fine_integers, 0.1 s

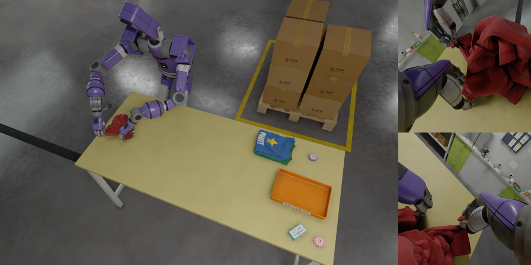R 674 -155 82, 0 0 -100, 95 32 0, 0, tips 18 44 122, 21 58 125, 4 56 125, -12 51 122. L 602 -27 20, 0 0 -100, -72 70 0, 52, tips 15 -13 124, 21 -80 125, 4 -80 125, -13 -81 122. Base. Camera 1356 882 1432, -54 -26 -80, -37 93 -5
67384,-15499,8198,18335,25486,-14,0,1752,4414,12156,2146,5833,12546,440,5609,12535,-1238,5120,12183,60246,-2666,1982,12179,-28939,-64,5180,1512,-1328,12434,2086,-8027,12543,413,-7990,12515,-1251,-8098,12167,0,0,0

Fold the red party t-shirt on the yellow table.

67395,-15516,8200,18333,25486,-13,0,1931,6642,11025,1984,3881,11709,463,4753,12117,-1238,5153,12182,60157,-2709,1482,12182,-28946,-46,5224,1537,-1291,12423,2083,-8047,12544,410,-7950,12524,-1254,-8078,12165,0,-5,0
